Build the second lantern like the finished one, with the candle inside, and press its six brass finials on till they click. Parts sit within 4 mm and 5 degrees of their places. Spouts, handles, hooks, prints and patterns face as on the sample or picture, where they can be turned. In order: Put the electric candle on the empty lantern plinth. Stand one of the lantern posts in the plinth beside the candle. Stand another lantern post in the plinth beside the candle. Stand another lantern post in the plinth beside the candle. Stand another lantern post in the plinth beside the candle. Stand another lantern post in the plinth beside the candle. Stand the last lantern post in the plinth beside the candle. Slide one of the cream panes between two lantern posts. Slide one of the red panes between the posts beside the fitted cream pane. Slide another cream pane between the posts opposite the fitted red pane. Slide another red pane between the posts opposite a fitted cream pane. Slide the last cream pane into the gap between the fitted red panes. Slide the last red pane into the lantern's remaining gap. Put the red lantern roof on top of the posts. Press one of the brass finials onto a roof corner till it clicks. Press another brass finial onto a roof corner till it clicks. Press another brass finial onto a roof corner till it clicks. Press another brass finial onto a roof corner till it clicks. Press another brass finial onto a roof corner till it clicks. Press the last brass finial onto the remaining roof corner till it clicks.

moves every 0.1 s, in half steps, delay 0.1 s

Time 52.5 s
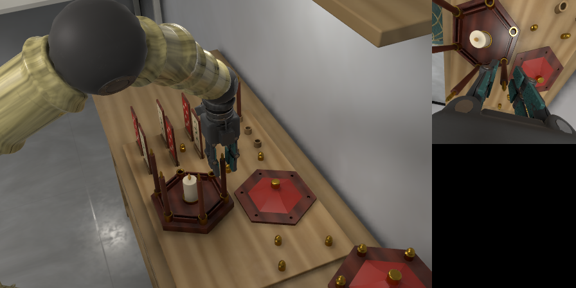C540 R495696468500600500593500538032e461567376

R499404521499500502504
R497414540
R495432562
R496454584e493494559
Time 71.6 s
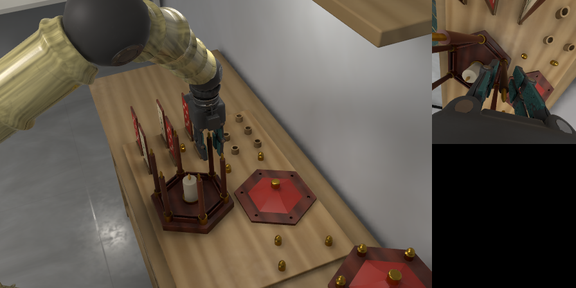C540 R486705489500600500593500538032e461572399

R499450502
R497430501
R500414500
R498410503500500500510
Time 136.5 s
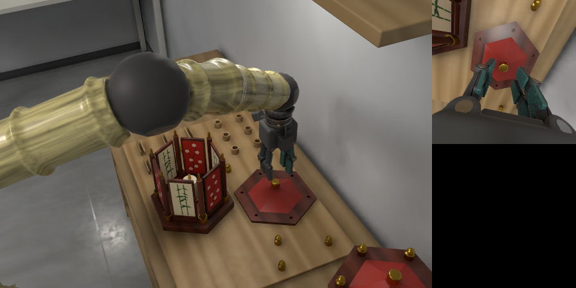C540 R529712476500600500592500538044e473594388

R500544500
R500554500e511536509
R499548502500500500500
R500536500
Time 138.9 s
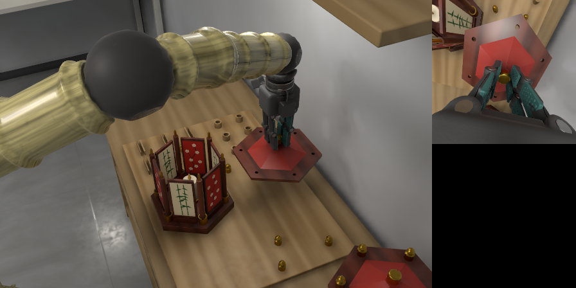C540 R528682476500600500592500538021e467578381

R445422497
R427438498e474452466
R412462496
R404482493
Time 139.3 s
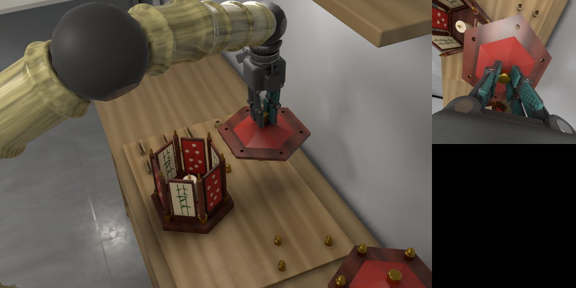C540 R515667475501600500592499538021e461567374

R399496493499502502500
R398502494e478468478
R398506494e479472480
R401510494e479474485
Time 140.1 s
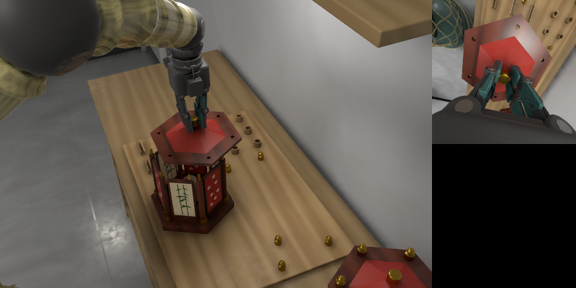C540 R475669472501600500593499537021e452555369

R484524500
R493518500
R497508501
R500502500
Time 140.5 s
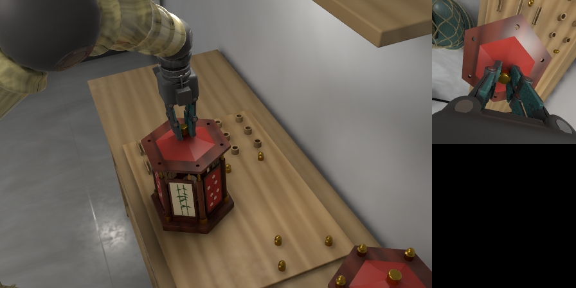C540 R472674472500600500593500537021e453555370

hold
hold
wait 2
R497502501500502500500
R497508501
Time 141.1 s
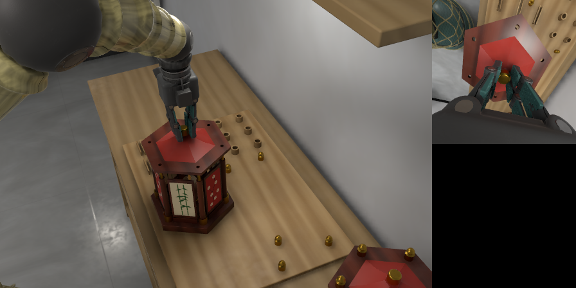C540 R472675472501600500593500537021e453555370

R499512502
R500514500
R500514500
R500512500
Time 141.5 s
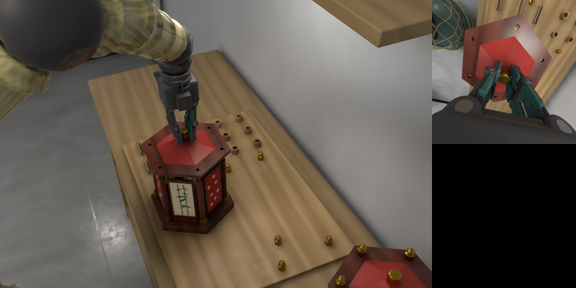C540 R472678472500600500593500537021e454556372

R500510500
R497508501
R497504501
hold
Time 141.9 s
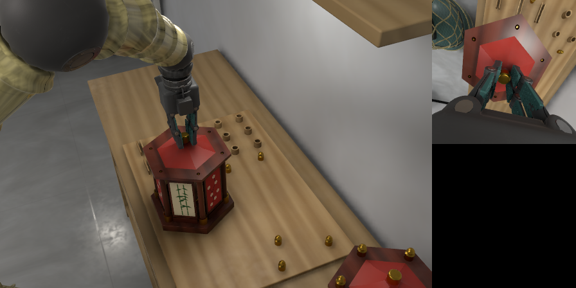C540 R472681472500600500593500537021e454557373

hold
R500500500499500502500
R500506500
R500508500
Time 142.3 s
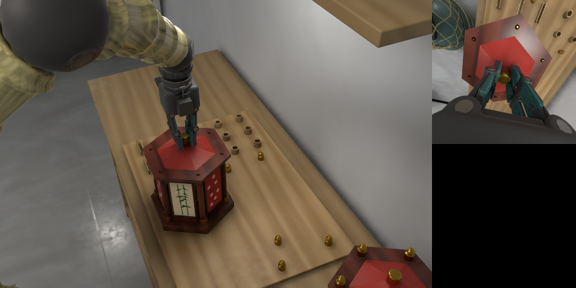C540 R472681472500600499593501537021e455558373

R500508500
R498506499502498501500
R498504499
R500502500500500500500
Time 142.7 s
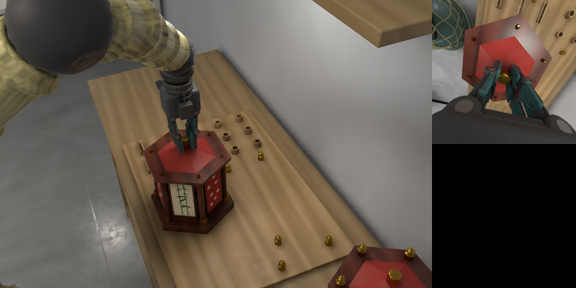C540 R472683471499600500593501537021e455559373

R500500500
hold
hold
R500502500500500500517
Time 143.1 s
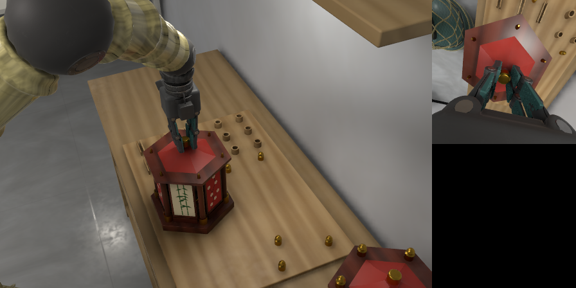C540 R472683471499600500593501537021e455558373

hold
hold
hold
R497494501
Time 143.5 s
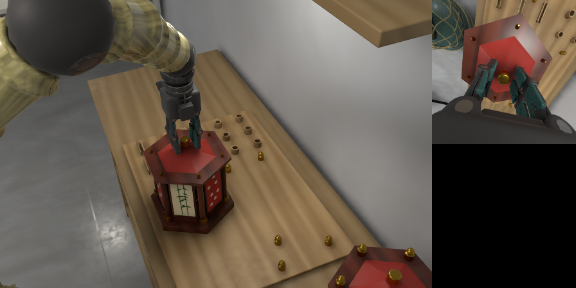C540 R473684471499600500593501537038e455559373

R497484501e498500492
R500466500e495494485
R503448499e488486481
R509444494500500500494e487484476
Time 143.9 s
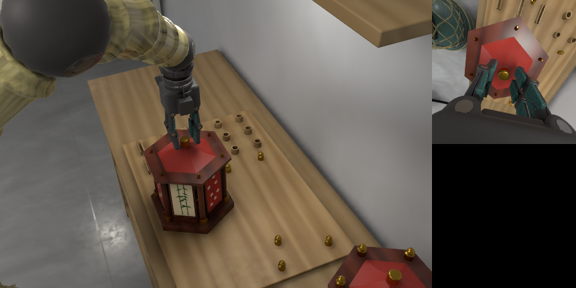C540 R473677471499600500593501537038e454557370

R519454488e490492473
R535474477e501504471
R554498465e510516468
R569518455e517526468
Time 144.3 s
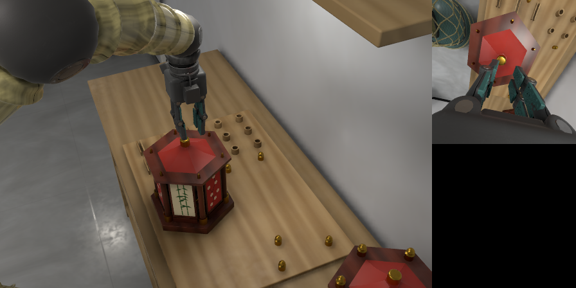C540 R480671466499600500593501537032e454557363

R577532451e520534467
R577538451e522538471
R574546451e523540474
R572554455499500497500e524540480
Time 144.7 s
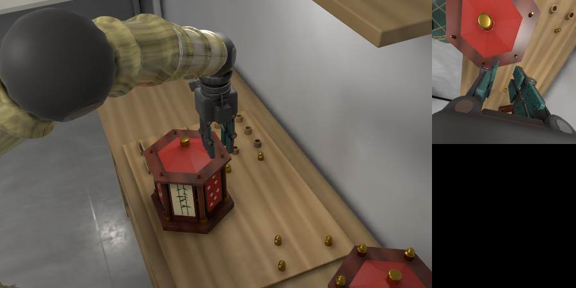C540 R497679456499600500593501537032e459566356

R566562456e524542487
R563568458e525544489
R558574462e525546494
R557576464e525548497
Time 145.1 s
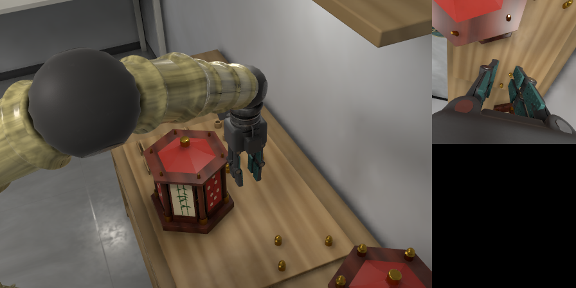C540 R511693447499600500593501537032e464576354

R554576465
R551574466
R550574467
R540568473501498498500
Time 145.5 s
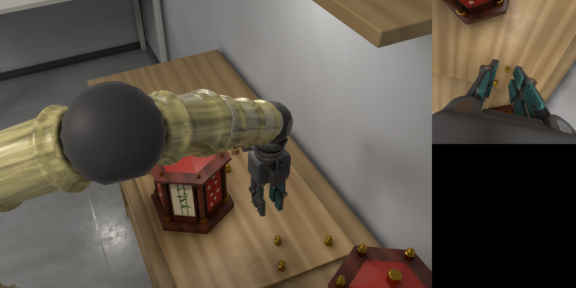C540 R523710439499600500593501537032e470586355

R526560483e517540503
R512546491e511528505
R504528498e506514506
R499514502e502506504
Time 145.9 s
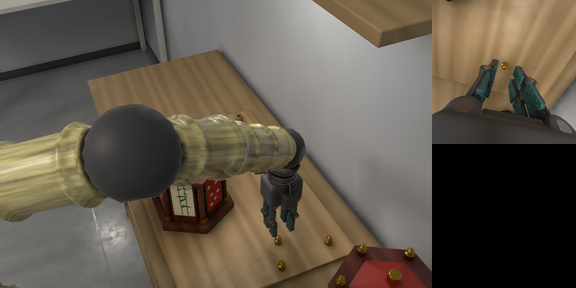C540 R528721437500600500592500538032e472593356

Re502504501
hold
hold
hold
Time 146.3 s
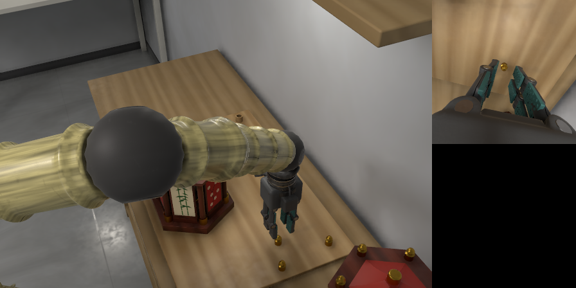C540 R527722437500600500592500538032e473593356

hold
R499508502498500499492
R499520502
R499534502
R500540500
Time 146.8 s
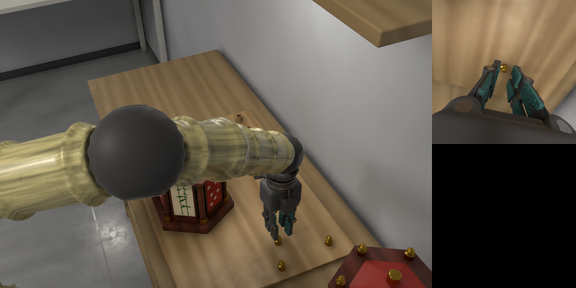C540 R527726437500600499592500538024e474595358

R500536500
R500526500
R499512502e503510499
R497504501e502508497
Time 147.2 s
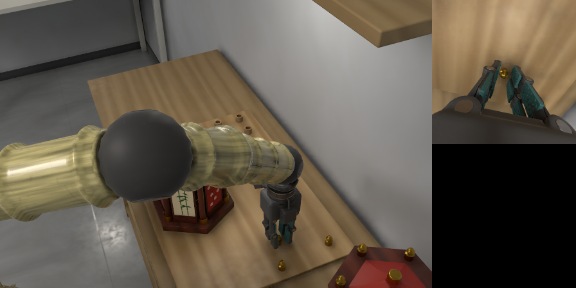C540 R528732437500600500592500538024e475598360

hold
R500500500
R499500502500500500476
hold
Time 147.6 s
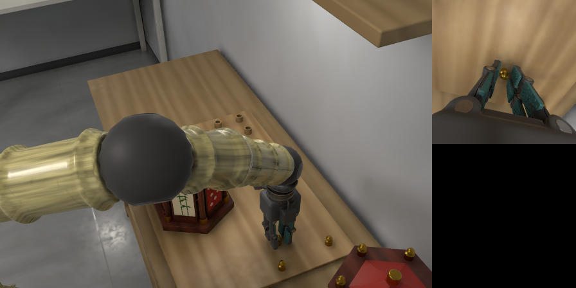C540 R527732437500600500592500538024e475599359

hold
hold
R500496500
R500488500
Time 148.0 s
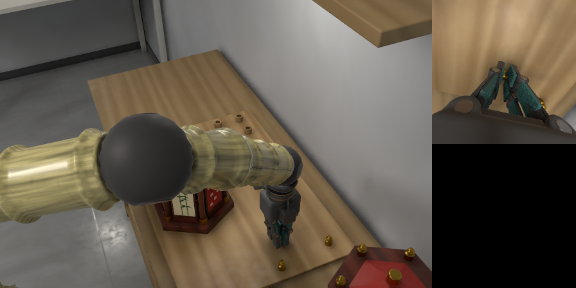C540 R527732437500600500592500538010e475599359

R497476501
R488456504
R477436507
R462422509e478450478
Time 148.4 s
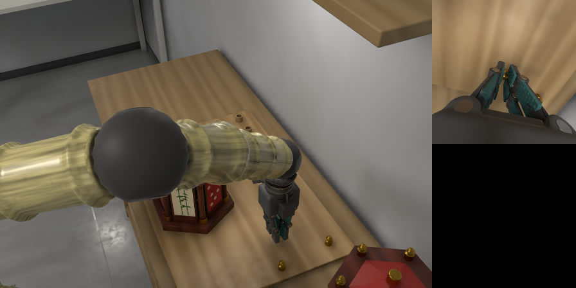C540 R525724438501600500592500538010e473593357

R450416514e475446476
R441416516e473444479
R439416517e470444480
R439416517e469446481
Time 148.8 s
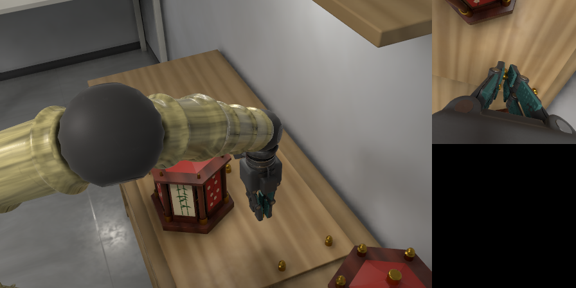C540 R513705440501600500592499538010e466580352

R439416517e469448481
R439418517e468450483
R434422516e467450485
R428428519e468452488
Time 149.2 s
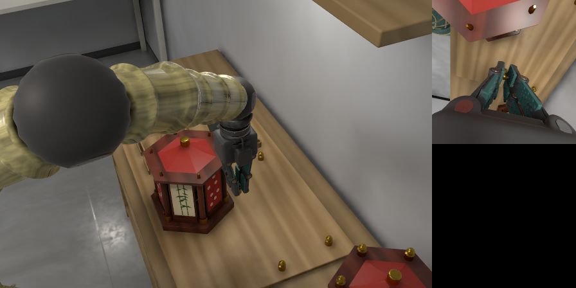C540 R500688444501600500592499538010e459569348

R419436521e469456493
R411454523e471460501
R406470527e475462511
R404486528e480466518
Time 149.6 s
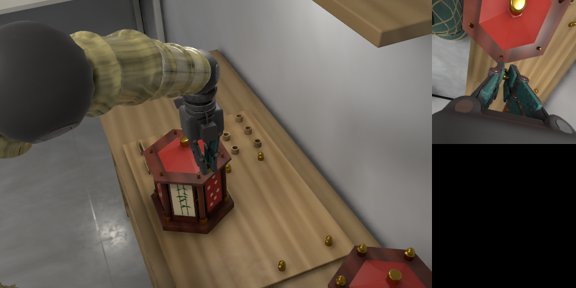C540 R481677448501600499592499538010e453559348

R405496526e482470522
R414500523e485476521
R428502519e489480522
R451510512
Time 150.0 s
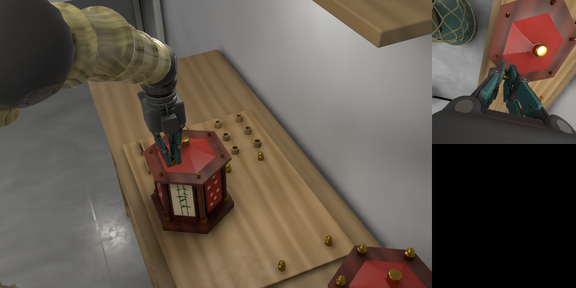C540 R462677453501600499592499538010e449553353

R470520507
R486524503
R496520502
R499512502
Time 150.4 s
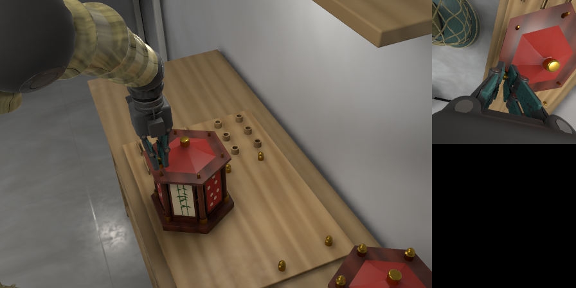C540 R458682454500600499592500538010e450553357

hold
hold
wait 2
R502502501
R502506501501500498500
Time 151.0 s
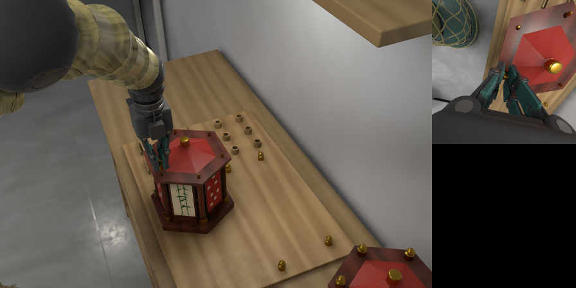C540 R459682454500600499592500538010e450554357

R500512500
R500514500
R499514502
R499514502
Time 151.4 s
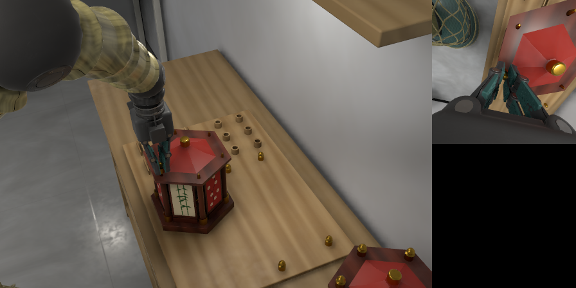C540 R459685454501600500592499538010e451554359

hold
hold
hold
R500512500
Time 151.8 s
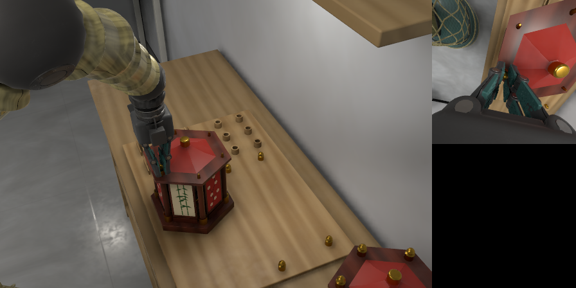C540 R459686454501600500592499538010e451554360

R500522500e510514506
R500526500e512514507
R500532500
R500536500
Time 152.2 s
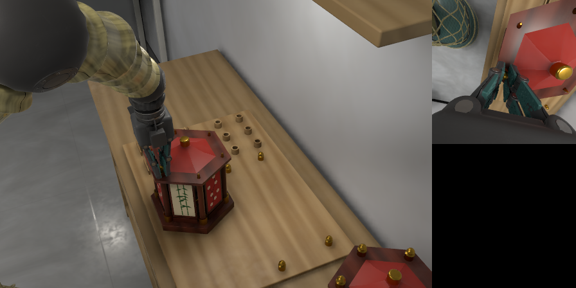C540 R459688454501600500592499538010e452555360

R501536498
R502526497
R502514497
R501504498
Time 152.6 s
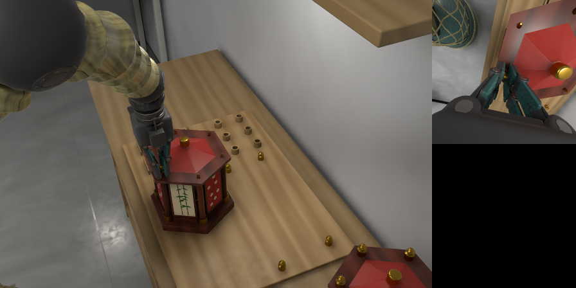C540 R459688454501600500592499538010e452555360

R500494500
hold
R500492500
hold
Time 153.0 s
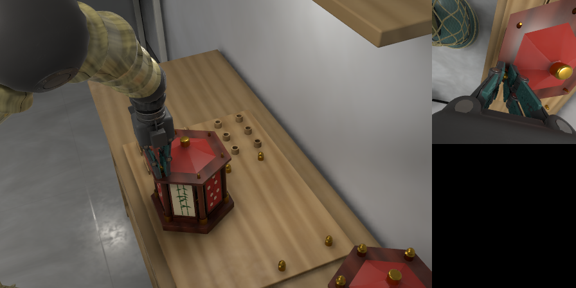C540 R459688454501600500592499538010e451555360

hold
hold
R497500501
R497508501
R497510501
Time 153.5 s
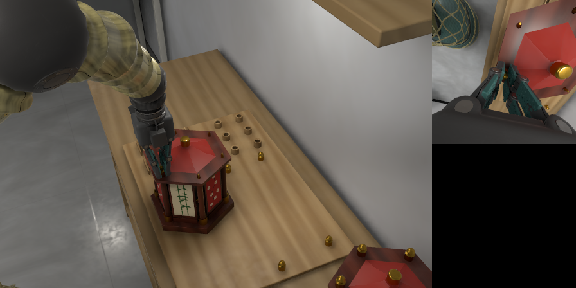C540 R459687454501600500592499538010e451555360

R500510500500500500518
hold
hold
R498508499
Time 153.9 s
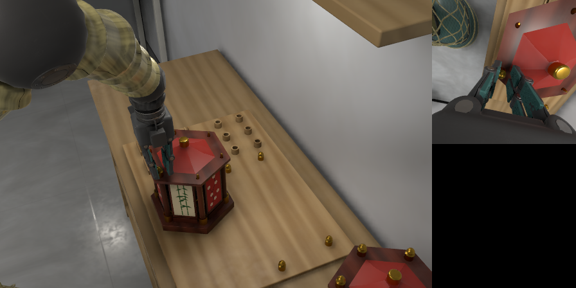C540 R459688454501600500592499538028e452555361

hold
R497488501
R500474500e495498481
R503454499
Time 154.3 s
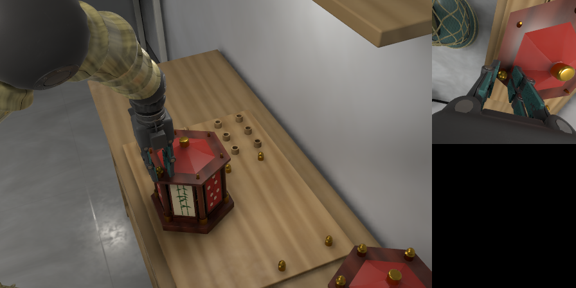C540 R459687454501600500592499538028e451555359

R507440497500500500504
R520444491
R535464481
R558490470499500502500e510522457
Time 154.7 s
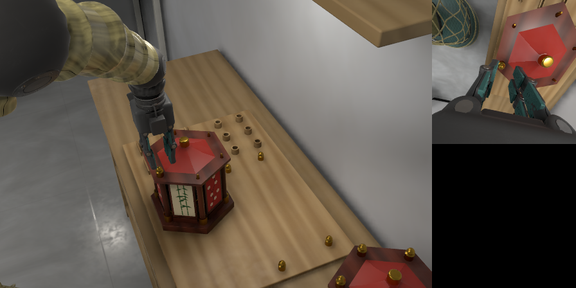C540 R462676452501600500592499538032e448553351

R578512461e519536458
R587526452e521538461
R589530453e521538466
R588534455e522540471
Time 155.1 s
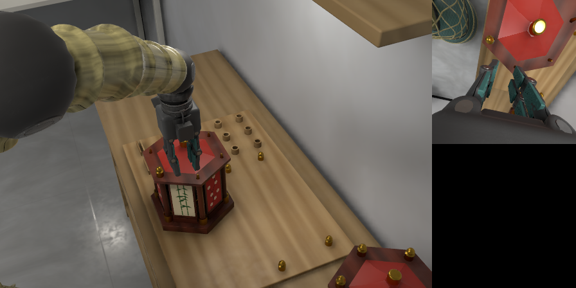C540 R479679443500600500592500538032e453561342

R586542454e521542477
R582552456e524542484
R579558459e525544489
R575562461e526546495
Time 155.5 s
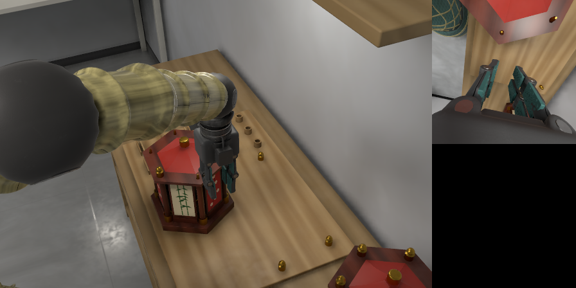C540 R498689434500600500592500538032e458571338

R572568462
R572570462
R571570464
R569566463e525552501
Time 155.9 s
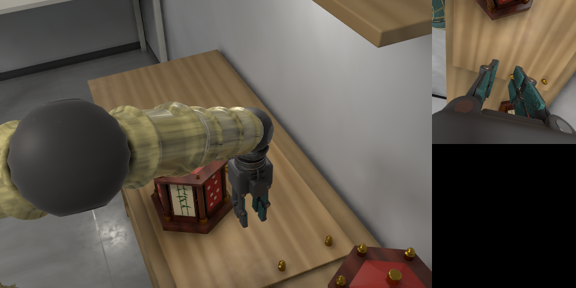C540 R514703425500600500592500538032e464581338

R566562465e523552500
R552558473
R533552485
R513538494
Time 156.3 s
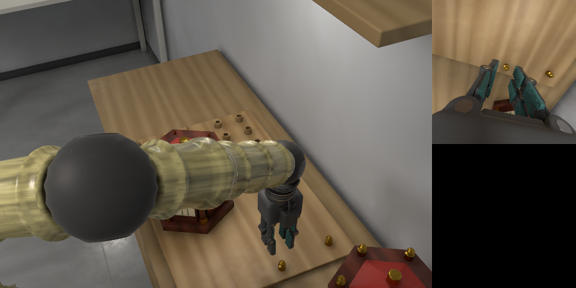C540 R527717419500600500592500538032e468591339

R503522499
R499510502
hold
R499500502
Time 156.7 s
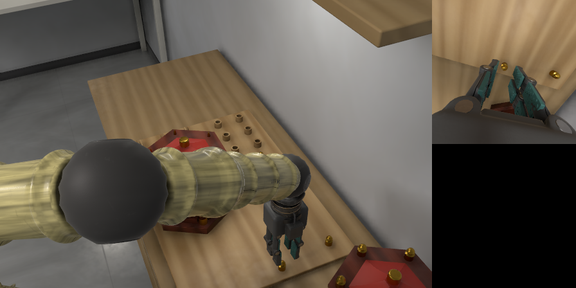C540 R528722418500600500592500538032e469593341

hold
hold
hold
R499506502500498500492
R499518502
